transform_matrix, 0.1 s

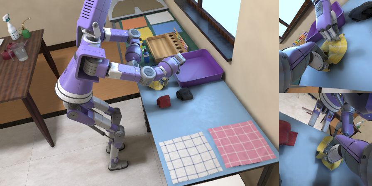R 497 -52 799, 0 4 -100, -93 37 2, 0, tips 16 45 122, 21 58 125, 4 55 125, -12 52 122. L 388 12 803, -3 13 -99, -94 -35 -2, 0, tips 15 -42 123, 21 -56 125, 4 -56 125, -13 -52 122. Base. Camera 203 -1318 1876, 6 75 -66, 97 -20 -13
right matrix: -0.368 -0.930 -0.003 0.497 -0.929 0.368 0.038 -0.052 -0.035 0.017 -0.999 0.799; gripper: 0.000; thumb: 0.016 0.045 0.122; index: 0.021 0.058 0.125; middle: 0.004 0.055 0.125; ring: -0.012 0.052 0.122
left matrix: 0.348 -0.937 -0.026 0.388 -0.929 -0.349 0.127 0.012 -0.128 -0.020 -0.992 0.803; gripper: 0.000; thumb: 0.015 -0.042 0.123; index: 0.021 -0.056 0.125; middle: 0.004 -0.056 0.125; ring: -0.013 -0.052 0.122
base: 0.000 0.000 0.000

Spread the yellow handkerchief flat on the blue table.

right matrix: -0.403 -0.915 -0.001 0.498 -0.915 0.403 0.034 -0.052 -0.030 0.015 -0.999 0.830; thumb: 0.017 0.052 0.119; index: 0.021 0.049 0.122; middle: 0.004 0.052 0.123
left matrix: 0.317 -0.948 -0.021 0.391 -0.942 -0.317 0.107 0.017 -0.108 -0.014 -0.994 0.832; thumb: 0.016 -0.050 0.120; index: 0.021 -0.050 0.123; middle: 0.004 -0.054 0.124
